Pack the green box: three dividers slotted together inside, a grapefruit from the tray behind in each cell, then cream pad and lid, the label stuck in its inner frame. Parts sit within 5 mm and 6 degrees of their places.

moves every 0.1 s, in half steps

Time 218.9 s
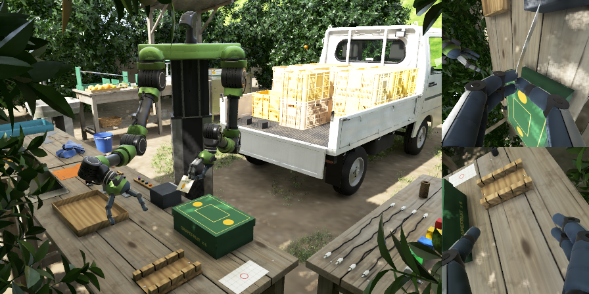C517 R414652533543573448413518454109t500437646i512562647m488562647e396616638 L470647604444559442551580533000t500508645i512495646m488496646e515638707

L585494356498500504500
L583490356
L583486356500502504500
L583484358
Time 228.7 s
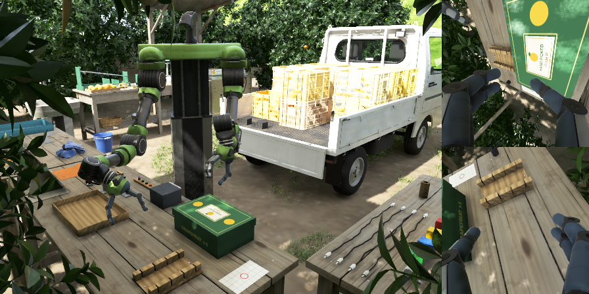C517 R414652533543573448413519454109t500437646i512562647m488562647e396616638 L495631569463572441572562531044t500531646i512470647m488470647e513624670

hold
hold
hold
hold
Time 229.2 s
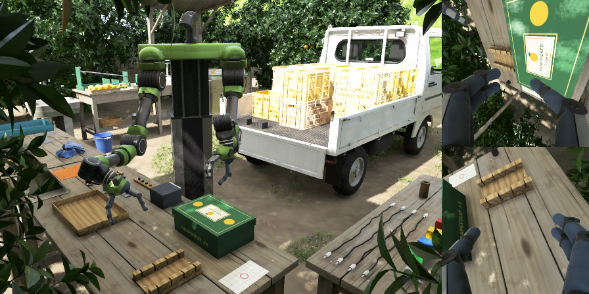C517 R414652533543573448413519454109t500437646i512562647m488562647e396616638 L495631568463572441572562531044t500531646i512470647m488470647e513624670

done
